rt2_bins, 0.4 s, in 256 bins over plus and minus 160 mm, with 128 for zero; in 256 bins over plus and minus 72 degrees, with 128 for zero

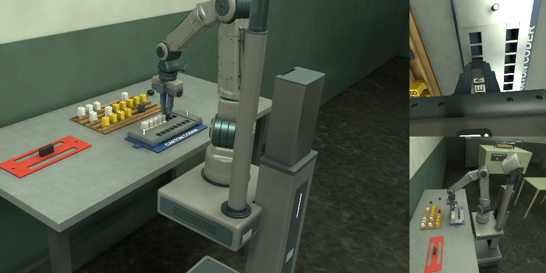R 386 -76 72, 0 0 -100, -100 -1 0, 19. Base. Camera -621 1141 723, 51 -75 -43, -81 -59 7

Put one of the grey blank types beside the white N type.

0 128 128 124 128 128 128 234 128 128 128
